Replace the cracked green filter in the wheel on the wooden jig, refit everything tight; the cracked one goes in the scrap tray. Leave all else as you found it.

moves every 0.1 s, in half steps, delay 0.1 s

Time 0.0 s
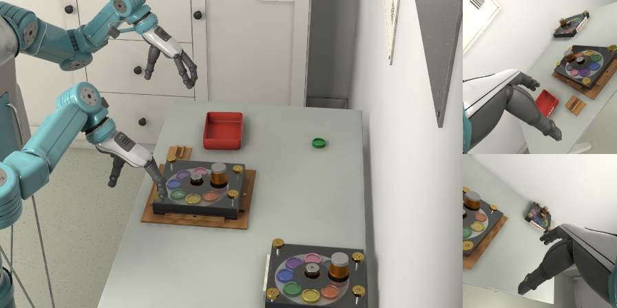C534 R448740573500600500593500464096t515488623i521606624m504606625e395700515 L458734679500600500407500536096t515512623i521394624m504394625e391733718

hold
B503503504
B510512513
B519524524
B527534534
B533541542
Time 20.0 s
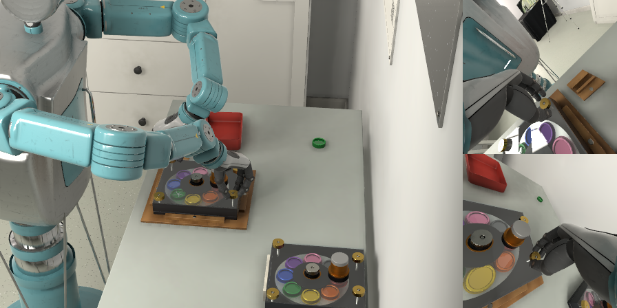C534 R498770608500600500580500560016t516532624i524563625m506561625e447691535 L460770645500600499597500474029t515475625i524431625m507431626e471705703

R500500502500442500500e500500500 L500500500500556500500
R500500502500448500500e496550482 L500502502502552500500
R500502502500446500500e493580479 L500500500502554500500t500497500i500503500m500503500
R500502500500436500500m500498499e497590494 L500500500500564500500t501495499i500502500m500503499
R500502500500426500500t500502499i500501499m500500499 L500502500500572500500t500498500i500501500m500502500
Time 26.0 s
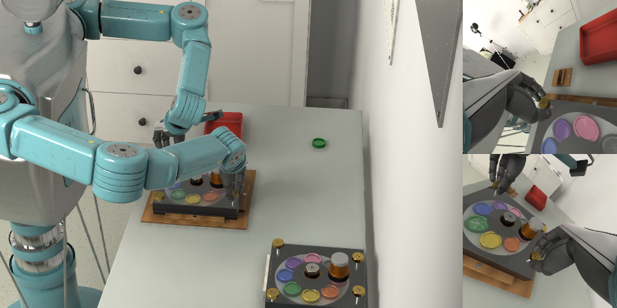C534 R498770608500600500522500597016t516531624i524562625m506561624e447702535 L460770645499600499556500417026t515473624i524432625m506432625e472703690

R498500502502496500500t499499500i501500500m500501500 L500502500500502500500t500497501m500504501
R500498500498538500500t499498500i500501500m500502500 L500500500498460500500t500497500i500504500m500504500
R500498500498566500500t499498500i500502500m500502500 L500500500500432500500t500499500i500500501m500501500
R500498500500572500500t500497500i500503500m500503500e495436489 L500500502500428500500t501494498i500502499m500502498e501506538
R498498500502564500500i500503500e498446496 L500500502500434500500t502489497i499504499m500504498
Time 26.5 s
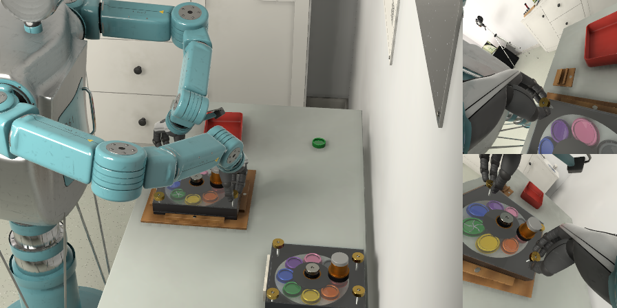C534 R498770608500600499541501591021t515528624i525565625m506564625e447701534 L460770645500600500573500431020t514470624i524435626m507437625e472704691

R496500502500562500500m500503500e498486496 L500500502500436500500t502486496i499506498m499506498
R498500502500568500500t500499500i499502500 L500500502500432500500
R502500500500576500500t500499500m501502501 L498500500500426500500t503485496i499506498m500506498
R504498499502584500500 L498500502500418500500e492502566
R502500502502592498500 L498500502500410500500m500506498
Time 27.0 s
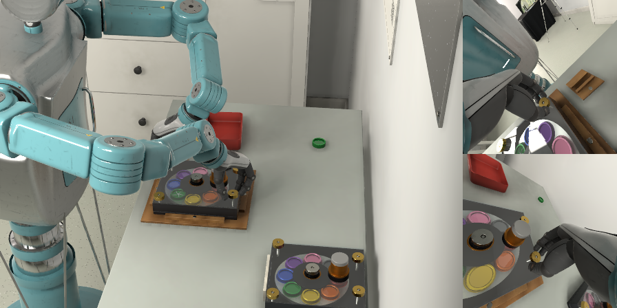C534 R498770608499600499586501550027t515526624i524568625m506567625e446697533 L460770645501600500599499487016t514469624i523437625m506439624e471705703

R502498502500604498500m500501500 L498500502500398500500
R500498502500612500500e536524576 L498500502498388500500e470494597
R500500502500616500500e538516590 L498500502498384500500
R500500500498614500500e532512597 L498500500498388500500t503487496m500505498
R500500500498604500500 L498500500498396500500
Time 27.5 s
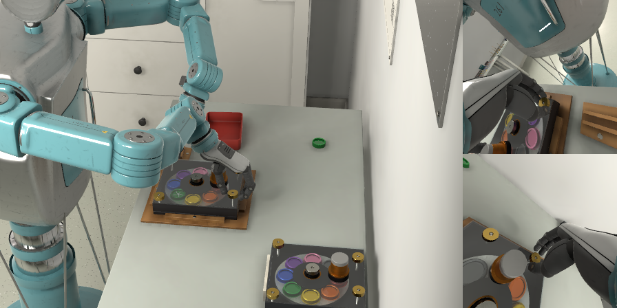C534 R498770608500600501591500458027t515526624i524568625m507569625e453704548 L460770645501600501568499573016t514468624i523437625m506439625e465703725

R498500500498594500500e516520579 L498500500498406500500t502487496
R498502500500584500500 L498500498498416500500e478488535
R500502500500578502500e508496565 L496500499500424500500e480518531
R500500500500576500500 L496500499500426500500t502486496
R500498500498574500500m500499500 L498500498498426500500
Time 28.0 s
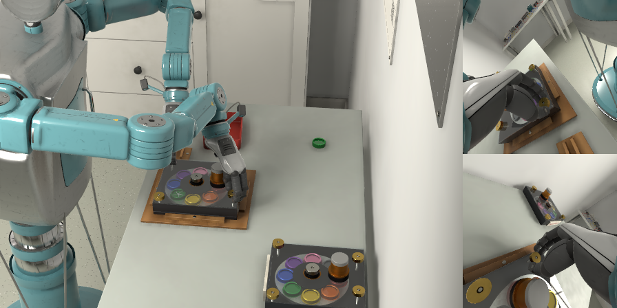C534 R498770608500600500533500406027t515526624i524568625m507569625e457707568 L460770645501600501496499600016t513469624i523437625m507439624e458700737

R498504500500572500500t501505499i500497499m500497499 L498502498498426500500
R500504500500564500500t500503500i500497500m500497500e498512547 L500500498498434500500t503490497i500504499m500504498
R500502500500538500500t500504500i500496500m500495500 L500500498500460500500t501497500i500501500m500501500
R502500498500504500500t500503500i500496500m500496500 L499500496500492498500t500501500i500499500m500499500
R500500498500468500500t500502500i500499500m500499500 L498500498502530500500t500501500i500498500m500499500
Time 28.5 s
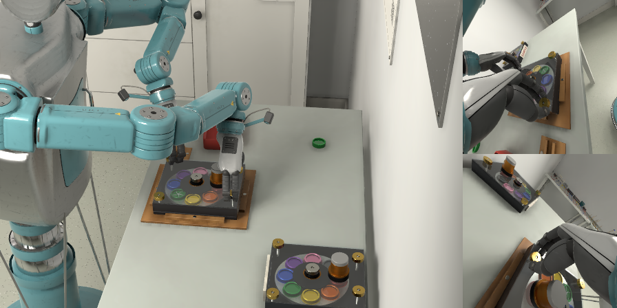C534 R498770609500600500484500401020t515529624i524564625m507564625e457710580 L460770645500600500449500586017t513470624i524437625m507438625e456710738

R500498500500444500500t501507498i500498499m500498499e503480463 L498500500502556500500t500501500i500497500m500498500
R500498500500432500500t501513496i499495498m500495497e505462457 L500500500500570500500t501502500i500497500m500497500
R500500498500426500500t500514495 L500498500500572500500i500497500m500497500
R500500498500424500500t500514496i499494499m499493498e499468448 L502498500500574500500i499500500m500497500
R500500498500424500500t499514496 L502500500500576500500t500502500i500501500
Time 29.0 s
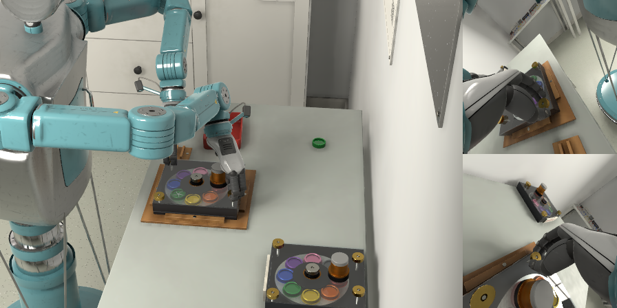C534 R498770609500600500537500407016t517532624i523562624m507563624e458704571 L460770645501600501499499600024t513473624i523433625m507434625e457702738

R500500498500420500500 L502500500500582500500t501502500i500500501
R502500498500412500500 L498500498500590502500i501499500m500499500
R502500498500400500500 L498498498500600502500i500498500
R502500498500392500500 L498500498500610502500t501500500
R502500498500386502500e466480408 L500500498500616500500e537512409
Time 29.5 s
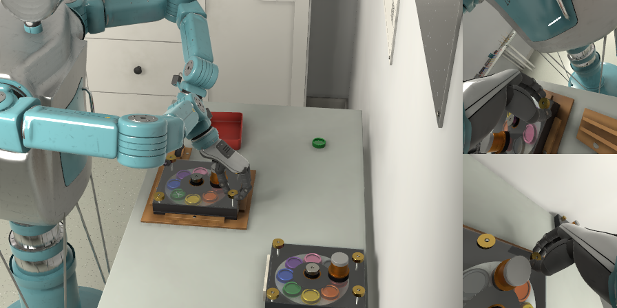C534 R498770609500600499593499462016t516531624i523562625m506562625e456698554 L460770645501600500571499570027t514475624i524433625m507432625e464703728

R502500498502384502500t498513496m500495498 L500500498500616500500
R502500498502392500500e468476436 L500500500500608500500e525498408
R500500498502404500500 L500500500500594500500
R502500498500420500500 L500500502500580498500
R502502498500430500500 L500500500502570500500e507494445
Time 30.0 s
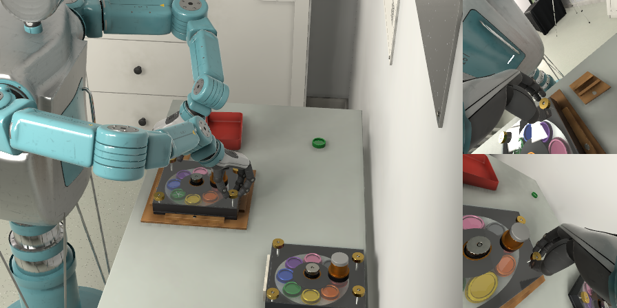C534 R498770609500600499585501553016t515532624i523562625m506563625e448692537 L460769645500600499599500484028t515475624i523432625m507432625e471705706

R502500498502440500500 L500500500502562500500
R504500498502446500500e500508498 L502500500500554500500
R504500499500448500500e496552484 L502500500500552498500
R504500499500444500500e496584484 L500500500500554498500t500498500i500502500m500502500
R504502499500434500500e500590498 L500502498500566500500t501495499i500501500m500501500
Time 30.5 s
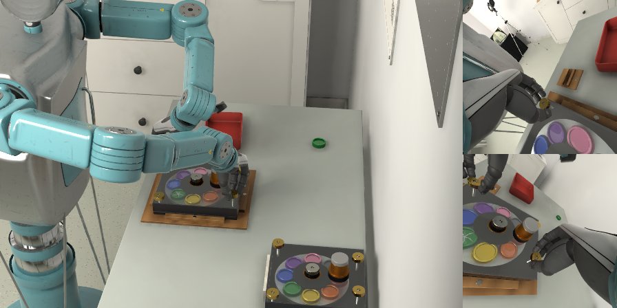C534 R498770608500600500548500588016t515531624i523562625m506563625e447692535 L460769645500600499577500436028t515475624i523432625m507432625e472703694

R504502499500428500500t499509497i500497499m500496498 L500504500500570500500t500498500
R502500500502452500500t499503499i500499499m500499499 L500504500502546500500t500496500i500504500m500504500
Rt500499500i500501500m500501500
Rt500499500i500501500m500502500 L500500500500500500500t500499500m500504500
Rt499499500i500502500m500502500 Lt501498499i500499500m499500500
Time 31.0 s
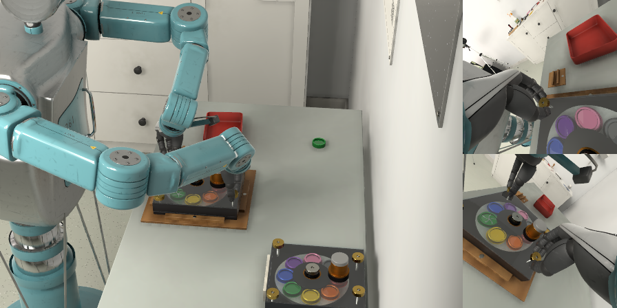C534 R498770608500600501511499599019t516530624i524563625m506564625e448706536 L460770645500600500547500412020t515471624i523436625m507436625e472702687

Rt499498500i500503500m500503500 Lt501491498i500502499m500502499
Rt499497500i500503500m500503500 Lt502485496i499505499m500505498
Li499506499m500505498
R500500500498518500500i500502500 L500500502500482500500t502486496i499507499m499506498
R500500500498550500500 L500500502500450500500t502485496i499507498m499506498e501500522
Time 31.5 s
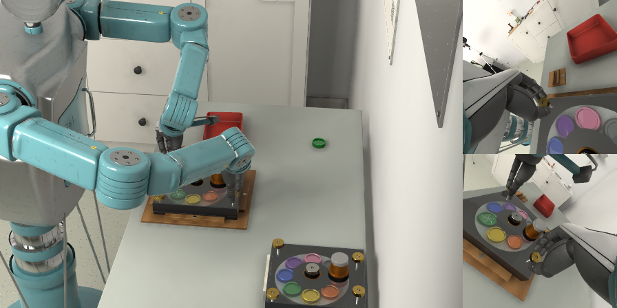C534 R498770608500600500512500599025t515527624i524566625m506567625e448706536 L460770645500600500548500412017t515469624i523437625m506437625e472702687

R500498500500570500500t500499500i500502500e494438485 L500500502500430500500
R500496500502568500500 L500500502500430500500
R498498500502562500500m501501500e498460496 L500500502500436500500t502486496
R496500502500566502500e498500496 L500500502500434500500t502487496i500505498m500504498
R498500502500574500500 L498500500500428500500
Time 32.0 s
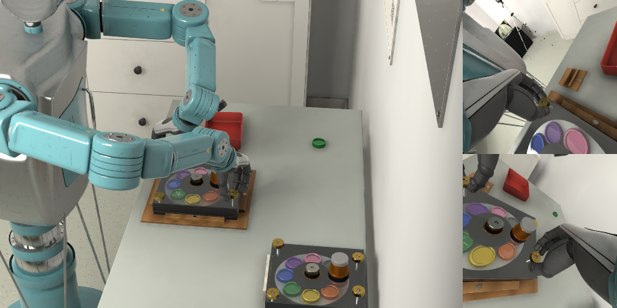C534 R498770608500600500563500578027t515526624i524568625m506568625e446695533 L460770645500600500588500453016t514469624i523437625m506438625e472704695

R502500502500582498500 L498500500500422500500t502488497m500504499
R504498501500586498500 L498500502500416500500e490502568
R502498500502596500500 L498500502498404500500t503486496i499506499
R502498500502608500500e532524562 L498500500498392500500e476496596
R500500502500616498500 L498500500498386500500
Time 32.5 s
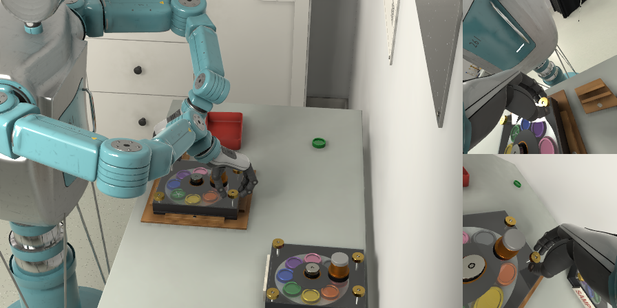C534 R498770608499600500599501511028t515526624i524568625m507569625e449701537 L460770645501600500596499528016t514469624i524437625m506438625e470705712

R500500502498616498500e536514596 L498500500500384500500t502488496i499505498e463482591
R498500500498610500500 L498500500500390500500t502489497i499504499m500503499
R500500500498600500500e521514586 L498500500498402500500t502490497
R498502500500590502500 L498500500498412500500
R500500500500582502500e509510567 L498500500498420500500e478498535
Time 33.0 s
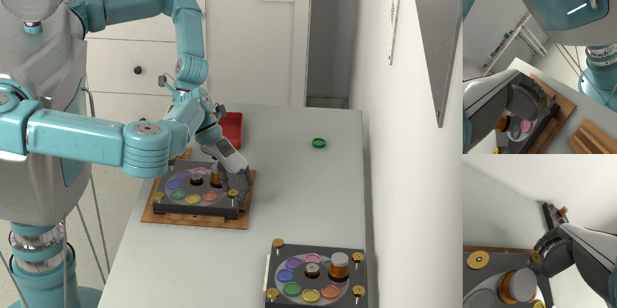C534 R498769608500600500571500430028t515526624i524568625m507569625e456706559 L460770645501600501539499592016t515469624i524437625m506438625e461700733

R498502498500576500500e508492563 L498500498500424500500
R500500500498574500500 L498502498500424500500
R502500500500572500500i500501500 L498502498498424500500
R500504500500572500500t500504500i500499500m500498500 L500502498498426500500
R500502500500554500500t500501500 L500500498500444500500t502494499i500502499m500502499
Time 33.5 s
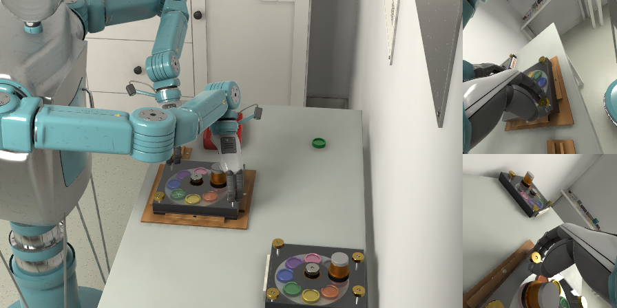C534 R498770608500600500502500400028t515526624i524569625m507569625e458708575 L460770645500600500465500594017t514469624i524437625m506438625e457705739

R500502500500526500500t500504500i500497500m500496500 L502500498500472500500t501500500i500499500m500501500
R500500498500490500500t500503500i500497500m500496500 L500500498500508500500t500501500m500499500
R500500500500458500500t500503500i500496500m500496500e502486471 L500500500502540500500t500501500i500498500m500498500
R500500500500436500500t500499500e505468459 L500500500502562500500t500501500i500497500m500497500
R500500498500428498500t500501500i500501500m500499500e504458451 L500500500500572500500t500502500i500497500m500497500
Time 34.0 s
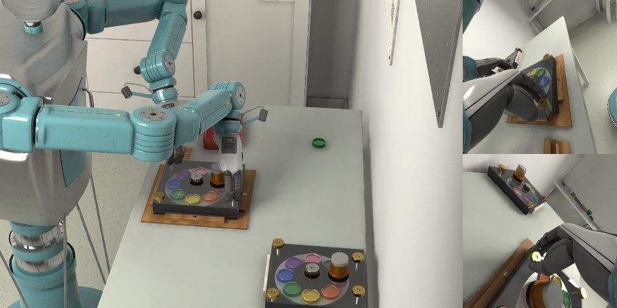C534 R498770609500600500503500400020t516529624i524564625m507564625e457709577 L460770645500600501465499594021t514471624i524436625m506436625e456707739

R500500498500426500500t500508498i499499500m500497499 L500500500500574500500t500503500i500497500m500497500
R500500500500426500500t501514496i499496499m499495498 L502498500500574500500t501502500e517472478
R502500498500422500500t501515495i499494498m499494497 L504500499500578500500m500498500
R502500498500418500500t500514496i499494498m500493497 L502500500500584500500t501501500
R502498498500408500500 L498500498500594502500
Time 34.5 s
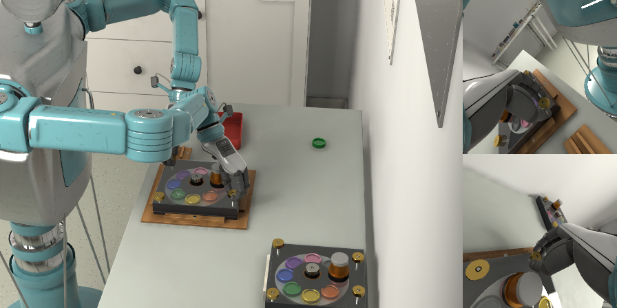C534 R498770609500600500566500425016t517531624i523563625m506562624e458701564 L460770645501600501532499595027t514474624i524432625m506432625e460699735

R502498498500398500500m500494498 L498498498500606502500
R502498500500388500500e471476411 L498498498500614500500e536516417
R502500500500384502500 L498500500500616500500
R502498500502388500500e464476426 L500500500500612500500e530502403
R502500500502398500500 L500502500500602500500
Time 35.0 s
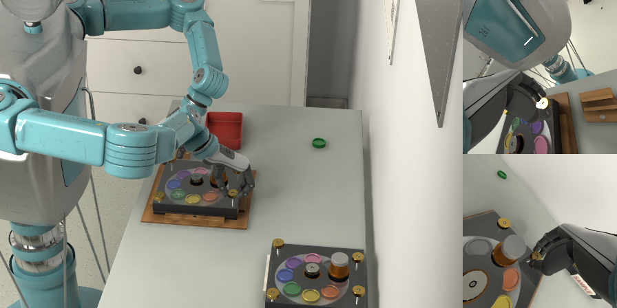C534 R498770608500600499600500501016t517532624i523563625m506562624e452696543 L460769645501600500593500537028t515475624i524432625m506432625e468704717

R502500500502412500500 L502500500500590500500
R500500500500426502500 L500500500502576500500e508494436
R500500500500434502500 L500500500502566498500
R502500500502440500500 L500500502500558498500
R502500502502446498500t498512496e499526492 L500502500500552500500
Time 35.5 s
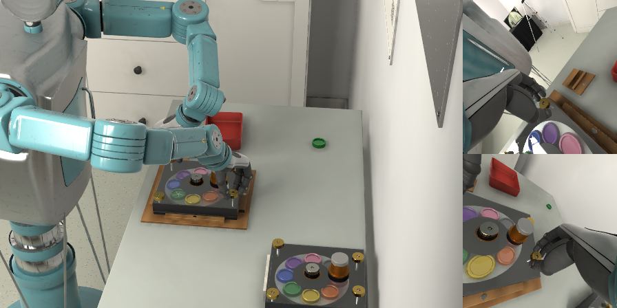C534 R498770608499600499568501574016t516532624i523563625m506562625e448688536 L460769645500600499590500457028t515475624i524432625m506432625e472704699

R502500502500448498500e496566480 L500502500500550500500t500498500m500501500e502490466
R502500502500440500500e494592485 L500502500500560500500t501497500
R502500500500428500500 L500500500500572500500t500499500
R500500500500436500500t499508498i500497499m500497499 L500502500502562500500t500495500i500504500m500505500
R500500500500464500500t500501500i500499500m500499500 L500502500500532500500
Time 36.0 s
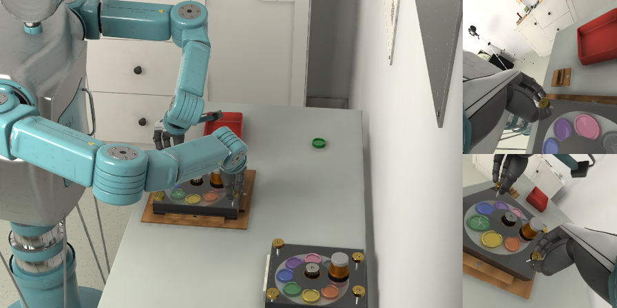C534 R498770608500600500520500598016t516531624i523563624m506561624e447703535 L460770645499600499554500416025t515472624i524432625m506433625e472702689

R500498500500504500500t500499500i500501500m500501500 L500500500500492498500t500499500i500504500
R500498500498546500500t500499500i500502500m500502500 L500500502500454500500t500497499i500500499m501500500
R500498500498570500500t499498500i500502500m500502500e492442481 L500500502500430500500t501493498i500501499m500502499e500506534
R500498500500570500500t500498500i500502500m500502500 L500500500500428500500t501491497i499502499
R498498500502562500500e498454498 L500500502500436500500t501491498m500504499
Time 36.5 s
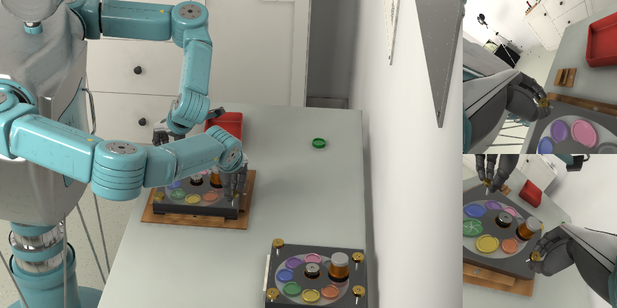C534 R498770608500600499544501590021t516529624i524565625m506564625e447700534 L460770645500600500574500433018t515470624i524436624m506436625e472703691

R496500502502564502500i500499500e497496494 L500500502500436500500t502490498i499503500m500505498
R498500502500572502500t500499500i499500500m500503500 L500500500500428500500t502488497i500504499
R500500500500580500500t499498500i500501500 L498500500500420500500t502487496i500505499m500506497e494504561
R504498501502586498500m500502500 L498500502498416500500t502487496
R502498502502596498500 L498500502498406500500e484500581
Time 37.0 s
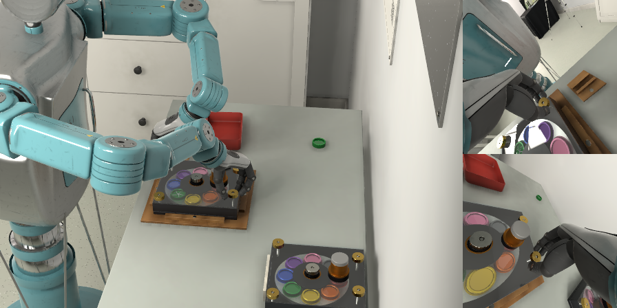C534 R498770608499600499588501547025t516527624i523567625m506567625e447697534 L460770645501600500600499491016t514468624i524437625m506437625e471705704

R502500500500608498500 L498500500500394500500t503487496
R502500502500616500500i500501500 L498500500500386500500e468492597
R500500502500616500500e536516594 L498500500498386500500
R498500500498610500500 L498500500498392500500
R498500500498600500500e523516588 L500500500500400500500e469472560
